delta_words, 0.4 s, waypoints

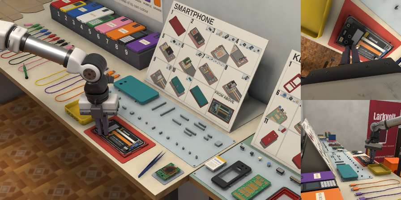R -188 925 1218, 2 100 1, 99 -2 -11, 7. Camera 949, -3 56 83, 100 5 0

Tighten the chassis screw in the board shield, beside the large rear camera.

R right 6 up 1 away 3 tipnear 1 ccw 53 tipright 1 open 2
